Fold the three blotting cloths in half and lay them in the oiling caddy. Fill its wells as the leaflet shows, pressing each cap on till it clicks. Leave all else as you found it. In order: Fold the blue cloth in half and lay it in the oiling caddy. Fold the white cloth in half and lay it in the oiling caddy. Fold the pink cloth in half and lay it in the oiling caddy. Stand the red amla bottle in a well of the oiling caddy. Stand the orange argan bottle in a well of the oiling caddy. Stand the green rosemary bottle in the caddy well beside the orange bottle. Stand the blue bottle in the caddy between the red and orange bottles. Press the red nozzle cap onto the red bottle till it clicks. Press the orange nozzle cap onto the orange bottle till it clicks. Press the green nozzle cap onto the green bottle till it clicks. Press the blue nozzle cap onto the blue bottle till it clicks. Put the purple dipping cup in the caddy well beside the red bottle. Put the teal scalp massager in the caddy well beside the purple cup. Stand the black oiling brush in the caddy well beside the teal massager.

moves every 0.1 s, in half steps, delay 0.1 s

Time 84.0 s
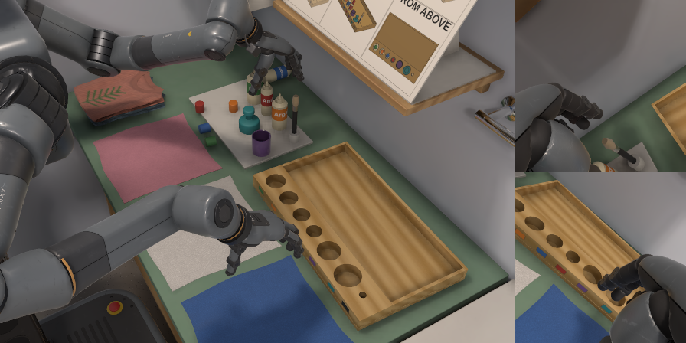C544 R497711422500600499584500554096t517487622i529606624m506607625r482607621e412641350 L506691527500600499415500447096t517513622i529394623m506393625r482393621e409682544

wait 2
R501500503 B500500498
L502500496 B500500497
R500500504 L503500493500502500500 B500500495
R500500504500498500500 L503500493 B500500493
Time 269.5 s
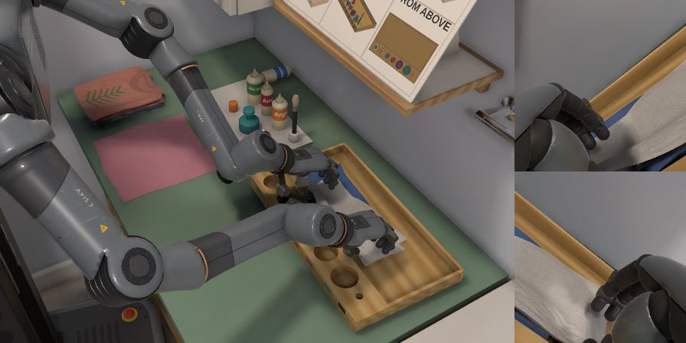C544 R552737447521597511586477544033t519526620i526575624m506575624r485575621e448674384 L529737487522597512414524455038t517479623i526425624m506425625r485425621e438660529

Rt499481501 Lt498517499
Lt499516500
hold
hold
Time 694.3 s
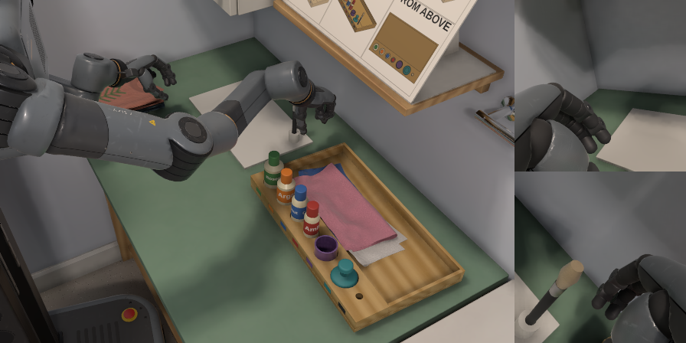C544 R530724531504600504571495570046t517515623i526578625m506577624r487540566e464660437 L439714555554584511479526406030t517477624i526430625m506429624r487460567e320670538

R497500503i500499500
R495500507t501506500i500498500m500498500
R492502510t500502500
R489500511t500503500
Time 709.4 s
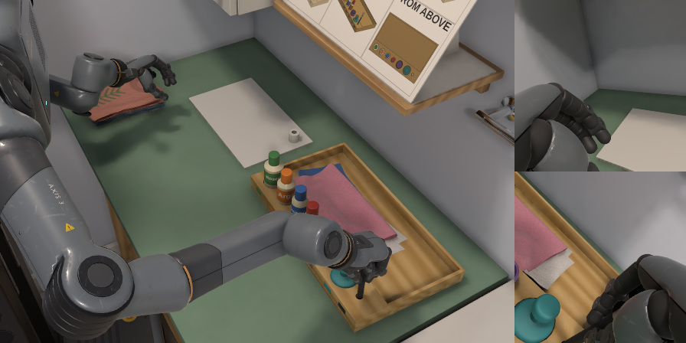C544 R544721417513599499584490554002t517538623i524558624m506554624r486543556e445650359 L439714555554584511479526406030t517477624i526430625m506429624r487460567e320670538

R500502500
R500504500
R500504500
R500504500
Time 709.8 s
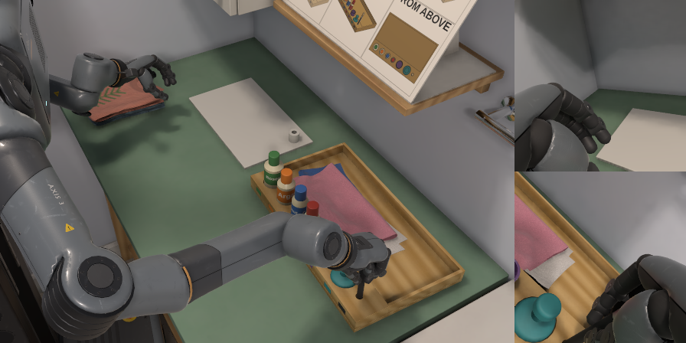C544 R544721417513599499584490554002t517538623i524558624m506554624r486543556e445651359 L439714555554584511479526406030t517477624i526430625m506429624r487460567e320670538

R500504500
hold
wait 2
R500502500
R500504500
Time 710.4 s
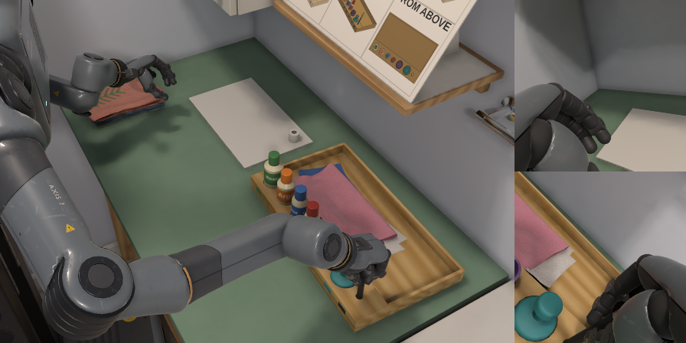C544 R544722417513599499584490554002t517538623i524558624m506554624r486543556e445651359 L439714555554584511479526406030t517477624i526430625m506429624r487460567e320670538

R500504500
R500504500
R498506499
R498508499
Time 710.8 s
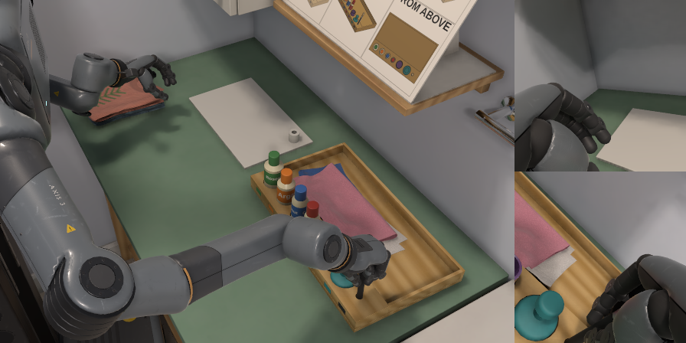C544 R544723417513599499584490554002t517538623i524558624m506554624r486543556e445652360 L439714555554584511479526406030t517477624i526430625m506429624r487460567e320670538

R500508500
R500508500
R500508500
R499508502e504500502
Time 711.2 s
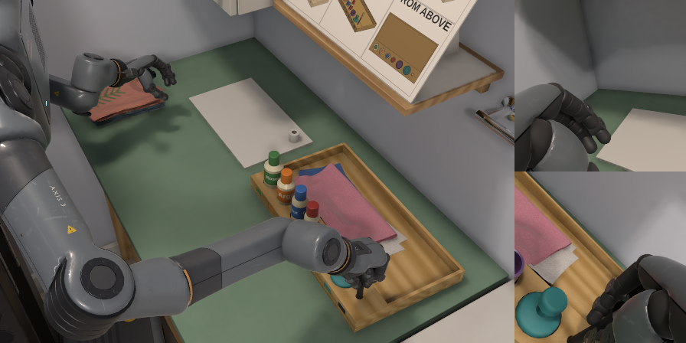C544 R544724417512599499584490554002t517538623i524558624m506554624r486543556e445653360 L439714555554584511479526406030t517477624i526430625m506429624r487460567e320670538

R499508502e504500502
R500508500
R500508500
R500506500
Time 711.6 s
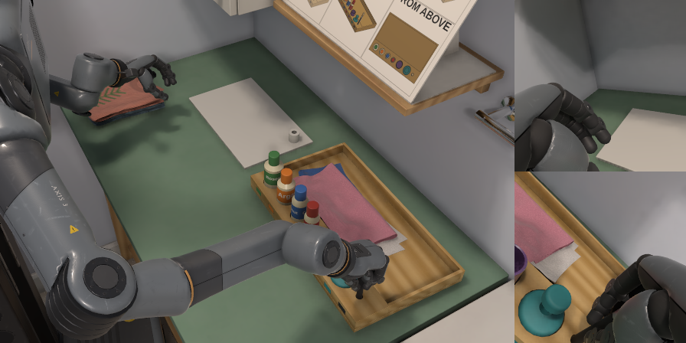C544 R544727417513599499584490554002t517538623i524558624m506554624r486543556e445653361 L439714555554584511479526406030t517477624i526430625m506429624r487460567e320671538

R500504500
hold
hold
Rt500504499i500496499m500499500
R500500500t501500500i500499500m500499500
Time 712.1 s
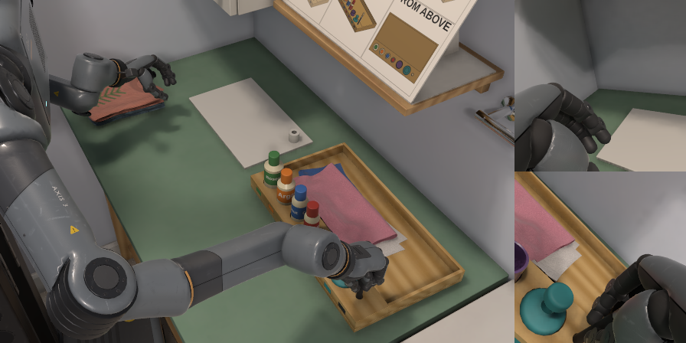C544 R544727417513599499584490554002t517538623i524558624m506554624r486543556e445654361 L439714555554584511479526406030t517477624i526430625m506429624r487460567e320671538

Rt500499500i500501500m500501500
Rt500498500i500502500m500502500
R500500500t500498500i500502500m500503500
Rt500497500i500502500m500504500
R500498500t500492500i501509500m500513500r500499504
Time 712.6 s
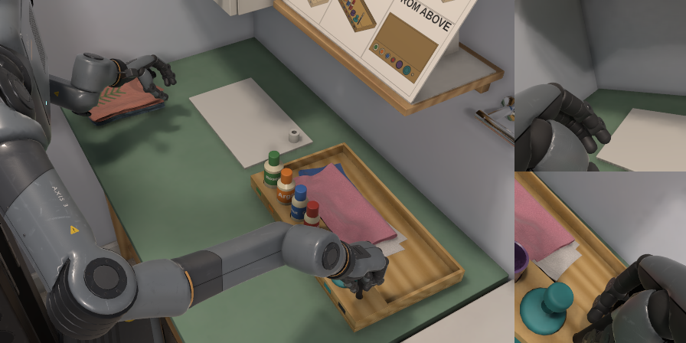C544 R544727417512599499584490554006t517535624i525561625m506555625r486543556e445653361 L439714555554584511479526406030t517477624i526430625m506429624r487460567e320671538

R500496500t499487500i501513500m500516500r500499505
R500494500t499483500i502517500m500519500r500499505
R500492500t500483500i502516500m500517500r500499505
R500490500t500488500i501510500m500511500r500499505
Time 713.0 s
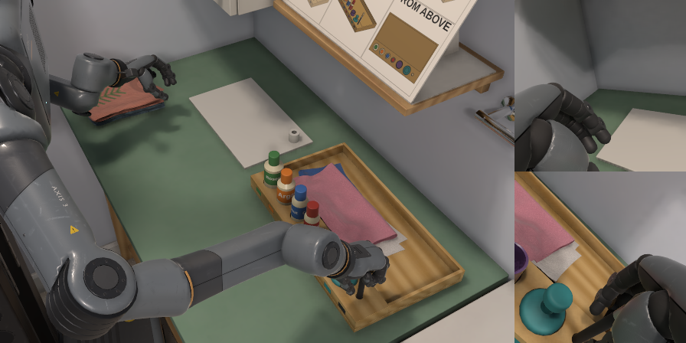C544 R544727417513599499584490554032t517524624i526573625m506571625r487542561e445653361 L439714555554584511479526406030t517477624i526430625m506429624r487460567e320671538

R501486498i500504500r500499504
R504470495r500499503
R506454490
R509448482502498501500
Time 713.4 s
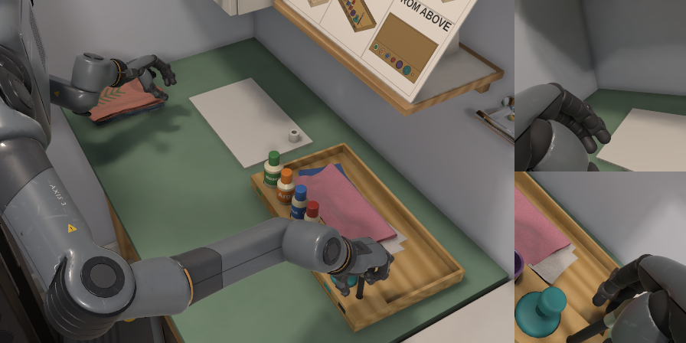C544 R544724417512599499584490554053t517512624i527582625m506582625r487541566e445651359 L439714555554584511479526406030t517477624i526430625m506429624r487460567e320671538

R510448476506496502500
R511450474507496505500
R510454472507498505500
R506460474508496506500
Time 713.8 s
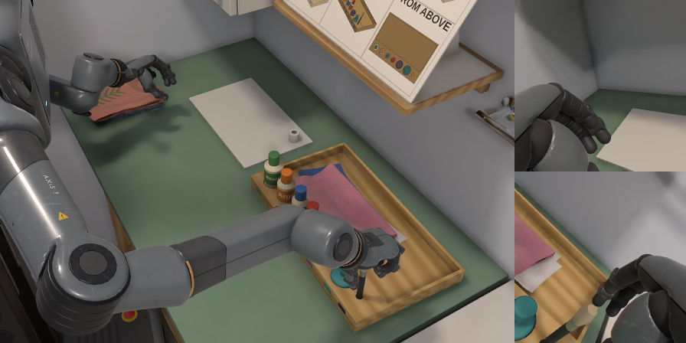C544 R546711412511599502583489555054t517511624i527582625m506582625r487540567e446641356 L439714555554584511479526406030t517477624i526430625m506429624r487460567e320671538

R501468477512494507500
R498474478514494508500
R495478476515492511500
R489480478519490512500
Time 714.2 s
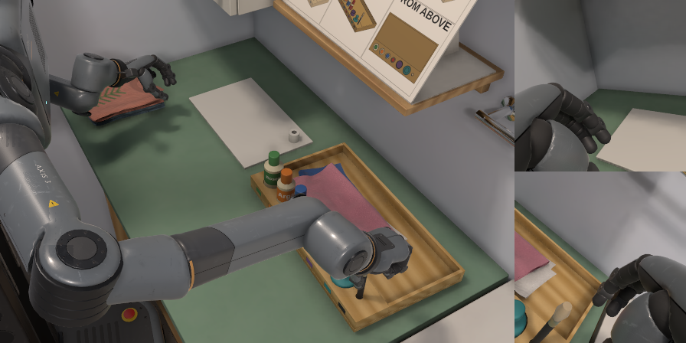C544 R546704407506599511581488558054t517511624i527582625m506582625r487540567e446634354 L439714555554584511479526406030t517477624i526430625m506429624r487460567e320671538

R488482478519490512500
R483484478519490512500
R479486476519492512500
R476488475517492511500
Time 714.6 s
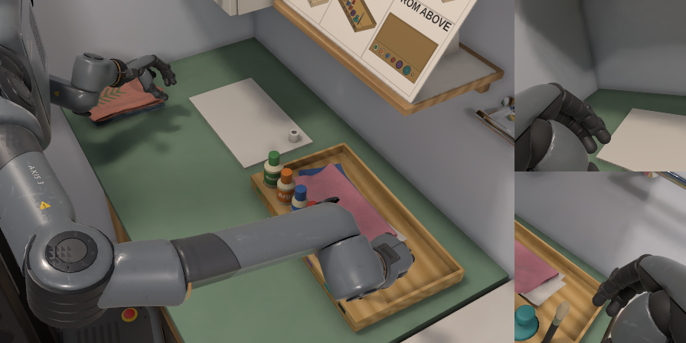C544 R544700403498597523578487562054t517511624i527582625m506582625r487540567e444634353 L439714555554584511479526406030t517477624i526430625m506429624r487460567e320671538

R476490475517490511500
R473494476519490512500
R471500477518492509500
R482500486510494506500
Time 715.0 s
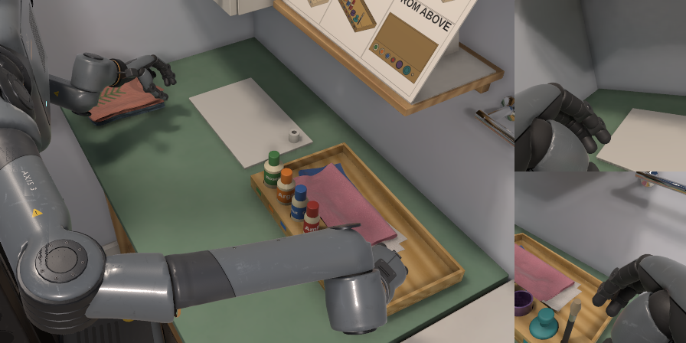C544 R537697398487592538574484565054t517511624i527582625m506582625r487540567e443636352 L439714555554584511479526406030t517477624i526430625m506429624r487460567e320671538

R493500495
hold
hold
hold
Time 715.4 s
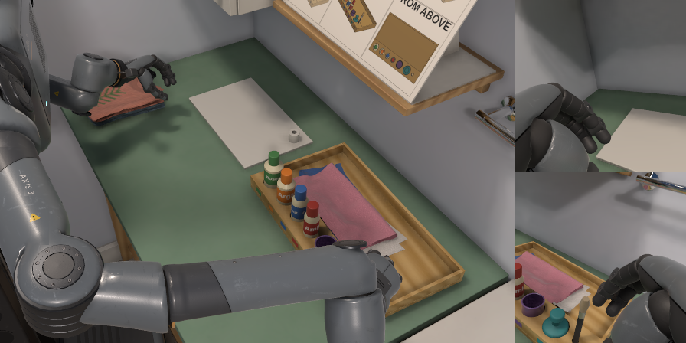C544 R535697396483589542572482567054t517511624i527582625m506582625r487540567e442637352 L439714555554584511479526406030t517477624i526430625m506429624r487460567e320671538

hold
hold
hold
L500500500
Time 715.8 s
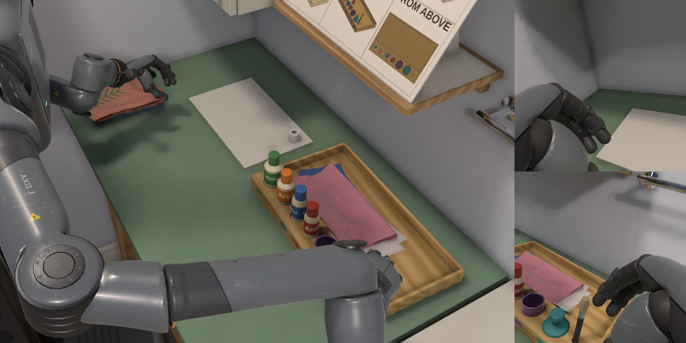C544 R535697396483589541573483567054t517511624i527582625m506582625r487540567e442637352 L439714555554584511479526406030t517477624i526430625m506429624r487460567e320671538

hold
hold
hold
hold
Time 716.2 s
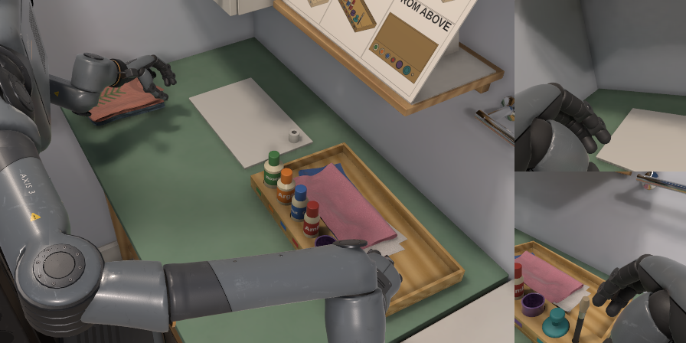C544 R535697396483589541573483567054t517511624i527582625m506582625r487540567e442637352 L439714555554584511479526406030t517477624i526430625m506429624r487460567e320671538

done
